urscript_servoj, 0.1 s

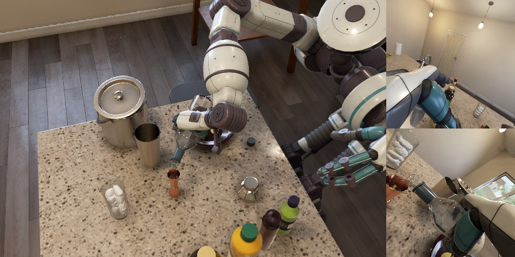R joints 153 5 -112 89 -96 109 -76, 746 51 135, -11 -37 -92, 80 -58 14, 41, tips 22 23 151, 29 85 152, 6 84 154. L joints 55 82 42 126 81 -91 92, 522 457 448, 64 -50 -58, -68 -72 -12, 119, tips 21 13 152, 30 -130 154, 6 -130 154. Torso joints 324. Camera 975 824 1107, -19 -62 -76, -96 29 1
servoj([2.6701, 0.0846, -1.9462, 1.5514, -1.6668, 1.8950, -1.3338]) # right
rq_move(167) # right
set_thumb([0.022, 0.023, 0.151]) # right
set_index([0.029, 0.085, 0.152]) # right
set_middle([0.006, 0.084, 0.154]) # right
servoj([0.9593, 1.4264, 0.7328, 2.2041, 1.4167, -1.5848, 1.6070]) # left
rq_move(0) # left
set_thumb([0.021, 0.013, 0.152]) # left
set_index([0.030, -0.130, 0.154]) # left
set_middle([0.006, -0.130, 0.154]) # left
set_torso([0.324])

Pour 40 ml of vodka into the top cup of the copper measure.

servoj([2.6719, 0.0845, -1.9444, 1.5505, -1.6650, 1.8972, -1.3361]) # right
rq_move(199) # right
set_thumb([0.023, 0.052, 0.145]) # right
set_index([0.029, 0.067, 0.148]) # right
set_middle([0.007, 0.069, 0.146]) # right
servoj([0.9599, 1.4256, 0.7340, 2.2048, 1.4171, -1.5863, 1.6069]) # left
